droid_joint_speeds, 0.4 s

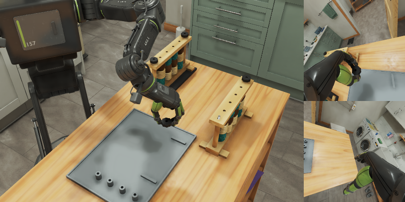R joints 91 33 -55 87 -121 100 -138, 580 -180 341, 0 0 -100, 100 0 0, 96, tips 15 -12 123, 21 106 124, 4 106 125, -13 107 122, -28 104 102. L joints 106 31 -110 68 72 -94 104, 619 308 205, -1 -1 -100, -35 -94 1, 26, tips 15 -25 124, 24 -67 125, 6 -66 125, -10 -42 56, -22 -42 51. Torso joints 454. Base. Camera 1302 27 938, -71 24 -66, 34 94 -2

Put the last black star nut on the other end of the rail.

[0.00, 0.00, 0.00, 0.00, 0.00, 0.00, 0.00, 0.00, 0.000, 0.000, 0.000, 0.000, 0.000, 0.000, 0.000, 0.000, 0.000, 0.000, 0.000, 0.000, 0.000, 0.000, 0.000, 0.08, 0.10, -0.10, -0.53, 0.04, 0.01, -0.30, 0.88, 0.000, 0.000, 0.000, 0.000, 0.000, 0.000, 0.000, 0.000, 0.000, 0.000, 0.000, 0.000, 0.000, 0.000, 0.000, 0.001, 0.000, 0.000, 0.000]
